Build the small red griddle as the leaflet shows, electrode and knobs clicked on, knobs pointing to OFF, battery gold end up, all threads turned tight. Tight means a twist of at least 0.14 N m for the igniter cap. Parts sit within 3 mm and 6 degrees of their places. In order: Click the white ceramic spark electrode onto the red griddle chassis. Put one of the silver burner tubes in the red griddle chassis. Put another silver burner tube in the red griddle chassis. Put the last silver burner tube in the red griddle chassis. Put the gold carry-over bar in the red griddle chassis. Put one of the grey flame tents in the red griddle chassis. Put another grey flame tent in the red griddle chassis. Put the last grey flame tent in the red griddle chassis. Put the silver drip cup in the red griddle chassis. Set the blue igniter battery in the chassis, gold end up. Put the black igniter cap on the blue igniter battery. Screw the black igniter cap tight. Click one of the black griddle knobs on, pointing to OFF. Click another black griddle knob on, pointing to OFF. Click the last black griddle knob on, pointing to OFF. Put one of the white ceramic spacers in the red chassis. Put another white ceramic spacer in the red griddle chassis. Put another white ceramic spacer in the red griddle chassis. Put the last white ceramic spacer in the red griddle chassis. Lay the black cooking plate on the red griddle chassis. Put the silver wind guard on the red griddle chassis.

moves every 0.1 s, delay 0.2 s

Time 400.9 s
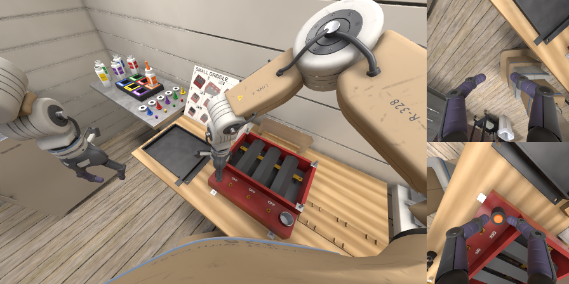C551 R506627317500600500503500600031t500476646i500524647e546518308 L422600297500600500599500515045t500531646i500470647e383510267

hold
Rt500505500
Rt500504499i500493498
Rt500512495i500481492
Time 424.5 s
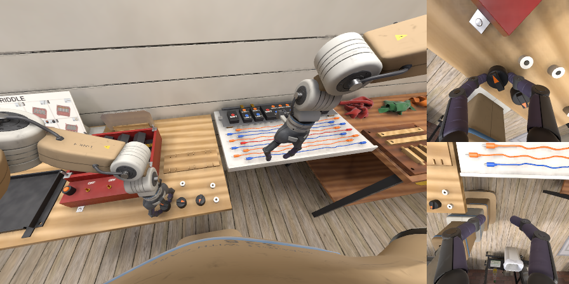C551 R556600317500600499599501515045t500469646i500530646e601505300 L452648291500600500556500583031t500523646i500476646e408547289

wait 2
L500482499e501485502
L500464499
L498452500
L495451501
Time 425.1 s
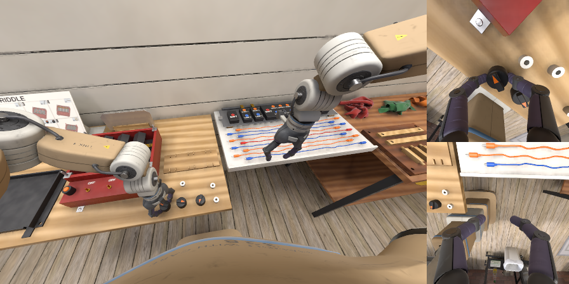C551 R556600317500600499599501515045t500469646i500530646e601505300 L453641291501600501556499583030t500523645i500476646e408541289

L488455504499507500500
L480464508499515500500
L474476511499525500500
L471486513500532500500
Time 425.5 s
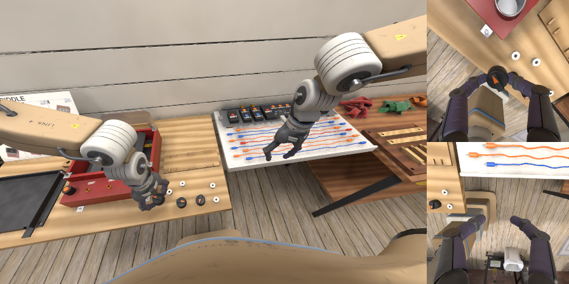C551 R556600317499600499599501515045t500469646i500530646e600505300 L448624293501600500564499577030t500523645i500476646e401528287

L466492515500537500500
L464497516500537500500e479492486
L462499517500538501500e481494487
L462499518500538501500e484493488
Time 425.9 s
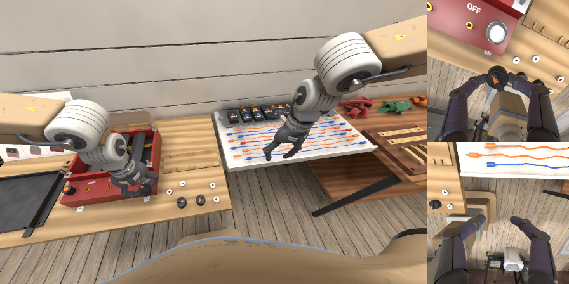C551 R556600317500600499599501515045t500469646i500530646e601505300 L435620299501600499592499539030t500523645i500476646e392523281

L463500517500538500500
L466502515500535500500
L475511511501525500500
L485519506501513501500
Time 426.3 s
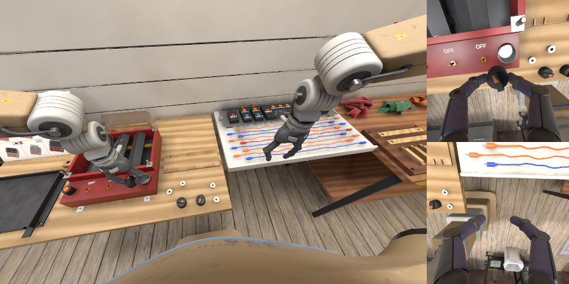C551 R556600317500600499599501515045t500469646i500530646e601505300 L421621306501600499599499489030t500523645i500476646e386521276

L495515501
L500505499
hold
hold
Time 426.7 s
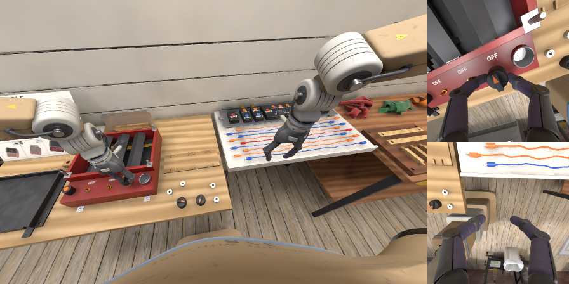C551 R556600317500600499599500515045t500469646i500530646e601505300 L416626308500600499597500478030t500523645i500476646e386525276

hold
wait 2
L500500499500501499500
L501502499501502499500
L501503499
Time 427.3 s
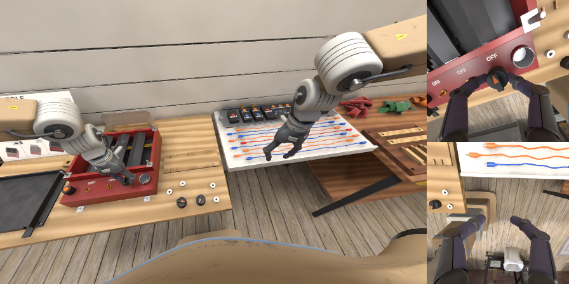C551 R556600317500600499599500515045t500469646i500530646e601505300 L417627308500600499597500477030t500523645i500476646e386525276

L500504499500501500500
L500504499500501500500
L500504499
L500504499
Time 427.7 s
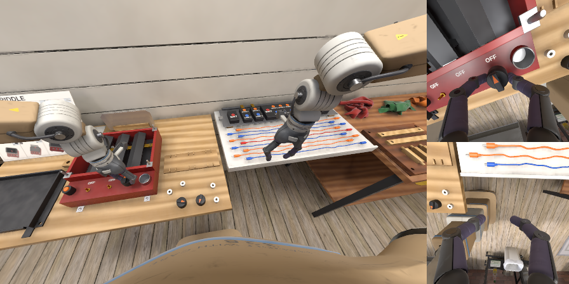C551 R556600317500600499599500515045t500469646i500530646e601505300 L417629308501600500597499475030t500523645i500476646e386526277

L500504499
L501504499e501507502
L501504499e500511501
L500504499
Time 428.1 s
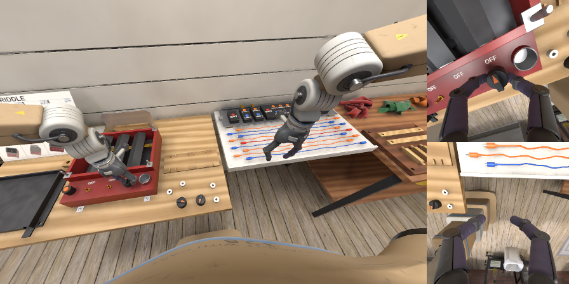C551 R556600317500600499599500515045t500469646i500530646e601505300 L417631308501600500597499475030t500523645i500476646e386528277

L500504499
L500502499
L500498499
L500498499
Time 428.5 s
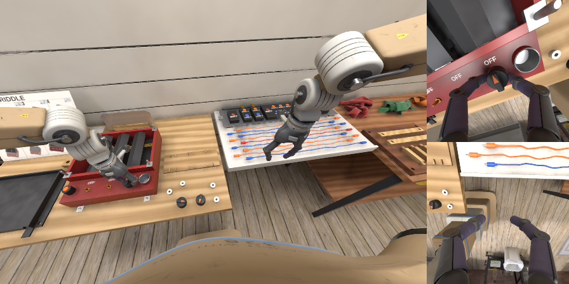C551 R556600317500600499599500515045t500469646i500530646e601504300 L417632308501600500597499475030t500523645i500476646e385530277

hold
hold
hold
hold
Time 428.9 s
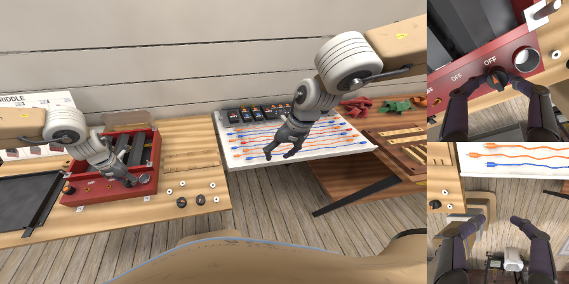C551 R556600317500600499599500515045t500469646i500530646e601504300 L417632308501600500597499475030t500523645i500476646e385530277

L501503499
L501507499t500464480i500551466
L500511499t500459475i500556458
L500513499i500557458
L500513499t500460475
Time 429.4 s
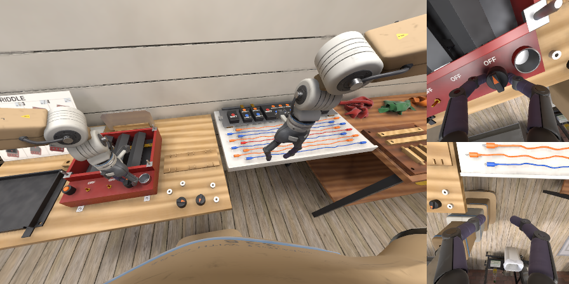C551 R556600318500600500599501515045t500469646i500530646e600505301 L417633309501600500597500475029t500522645i500476645e385531278

hold
L499507499
L499503499
L499499499
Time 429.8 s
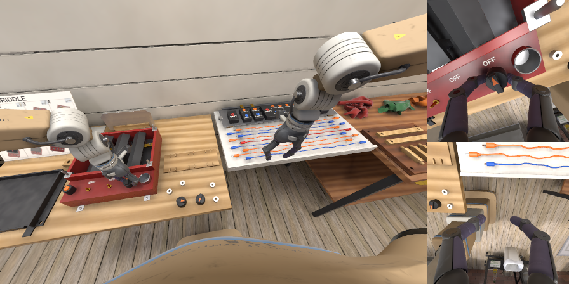C551 R555600318499600499599501515045t500469646i500530646e600505301 L417633309500600500597500475029t500521644i500475645e385531278

L499496499
L500496499
L500496499
hold
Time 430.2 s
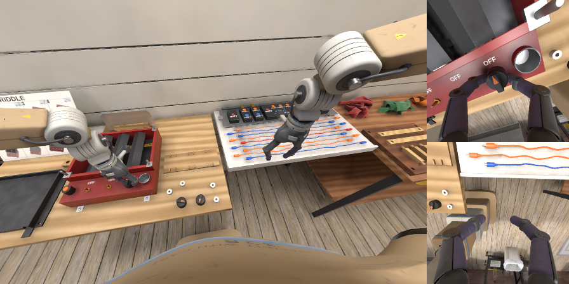C551 R556600317500600499599500515045t500469646i500530646e601504300 L417633308500600500597500475029t500522644i500476645e386530277

hold
hold
L500498499
hold
hold
hold
L500499499
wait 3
L500498499500500500500t500470485i500545475
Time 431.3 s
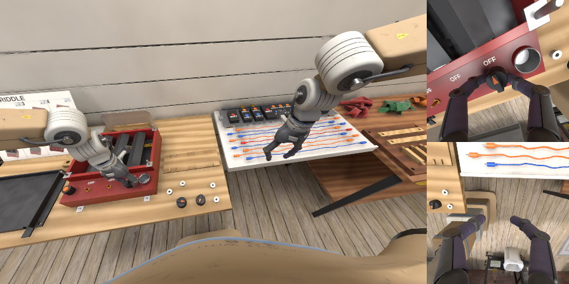C551 R556600317500600499599500515045t500469646i500530646e601504300 L417633308500600500597500475030t500522644i500476646e385530277

Lt500491497i500515496
Lt500501500i500499500
Lt500503500i500497500
Lt500504500i500495500
Lt500506500i500495500
Lt500506501
hold
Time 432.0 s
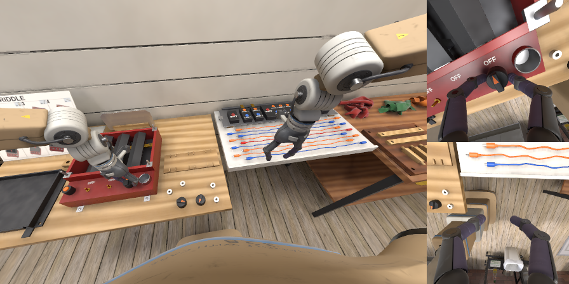C551 R556600317500600499599500515045t500469646i500530646e601504300 L417633308500600500597500475038t500527645i500472646e386530277

L500495498t500502501
L500477499
L504459499t500503501i500497501
L519456496500502500500
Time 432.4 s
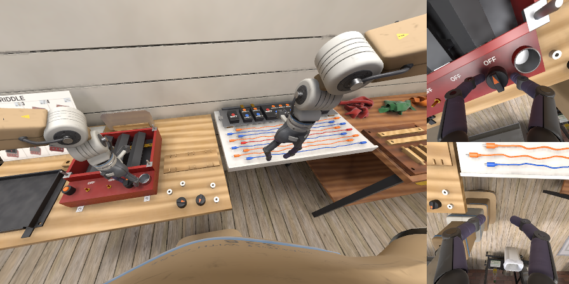C551 R556600317500600499599500515045t500469646i500530646e601504300 L417631308500600500597500475046t500532646i500469646e385528276

L535465492499505500500t500502500
L549480490499507500500i500499500
L556492490499507500500
L559498489500508500500
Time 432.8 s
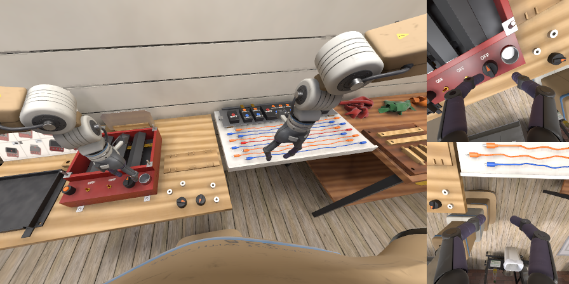C551 R556600317500600499599500515045t500469646i500530646e601504300 L426616307501600500596500471051t500534646i500466647e390520278

L559499489500508500500
L558500488500508500500e550500520
L558499489500508500500e552498516
L558499489500508499500
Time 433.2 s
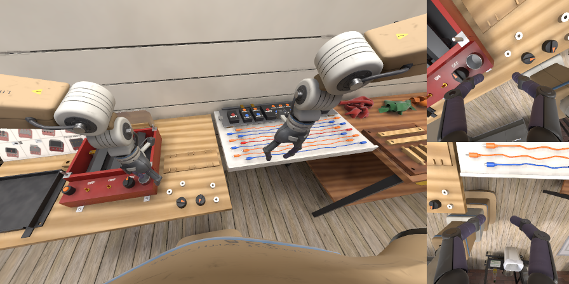C551 R556600317500600499599500515045t500469646i500530646e601504300 L453615302500600500591500459052t500534646i500466647e408520288

L557500489500508499500
L555507489500508500500
L549517490500508500500
L536529492
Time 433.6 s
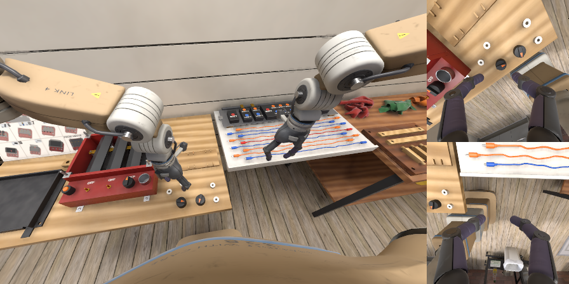C551 R556600317500600499599501515045t500469646i500530646e600504300 L474615299500600500587500450052t500534646i500466647e430521292

L521537495
L508539497
L501533499
L499520499
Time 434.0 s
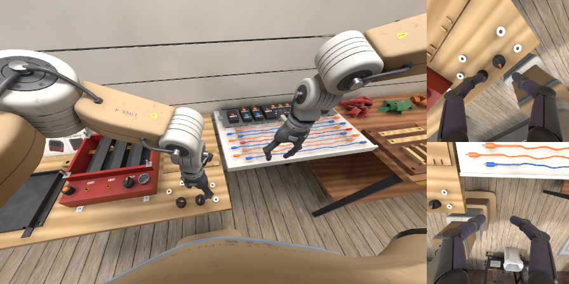C551 R555600317500600499599501515045t500469646i500530646e600504300 L487630296499600499584500446052t500534646i500466647e442532292

L499506499501500499500
hold
hold
hold
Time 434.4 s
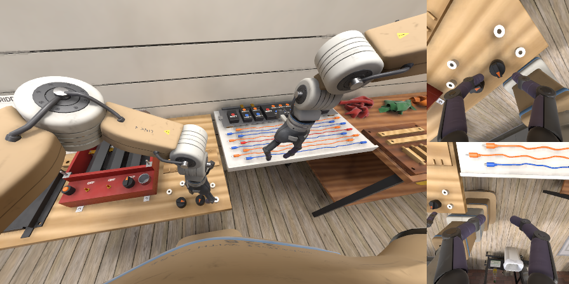C551 R555600317500600499599501515045t500469646i500530646e600504300 L488636296500600500584500445052t500534646i500466647e443535292

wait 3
L498499499
hold
hold
L499500498
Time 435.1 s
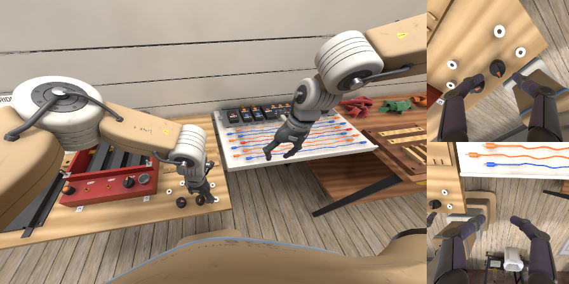C551 R555600317499600499599501515045t500469646i500530646e600504300 L487636296500600500584500445052t500534646i500466647e443535292

L499506498
L499514498500501500500
L499518499e501518499
L499519499e500524499
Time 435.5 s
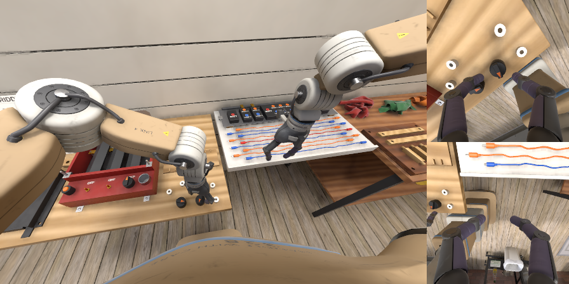C551 R555600317500600499599501515045t500469646i500530646e600504300 L487638296500600500584500445052t500534646i500466647e443537292

L499518499e498525498
L499517498e498523497
L499510498e499514498
hold
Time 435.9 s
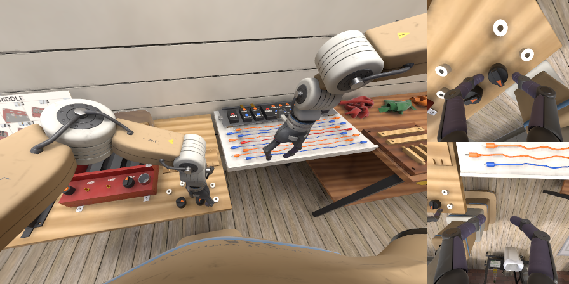C551 R555600317500600499599501515045t500469646i500530646e600505300 L487648296500600499583500445052t500534646i500466647e443547291

L499499499
hold
L499499499500501500500
hold
hold
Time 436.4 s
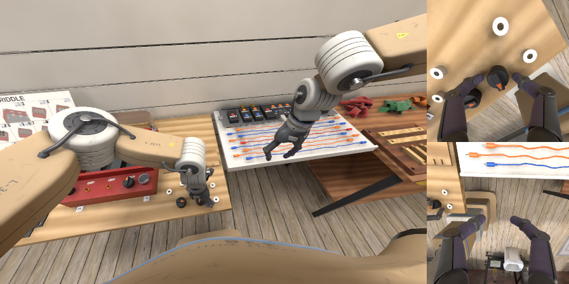C551 R555600317499600499599501515045t500469646i500530646e600504300 L487648296500600500583500445052t500534646i500466647e442548291

Lt500495500i500505500
hold
Lt500495500i500505500
Lt500495500i500505500
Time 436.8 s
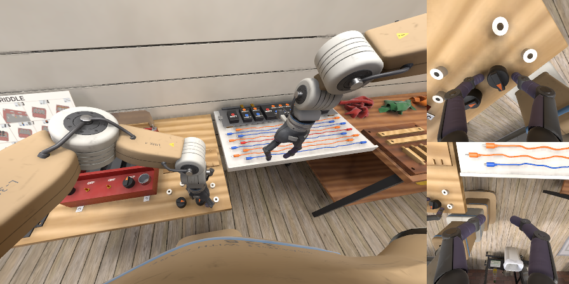C551 R555600317500600499599501515045t500469646i500530646e600504300 L487648296500600500583500444045t500531646i500469647e443548291

Lt500495500i500506500
Lt500495500
Lt500495500i500505500
Lt500495499i500508498
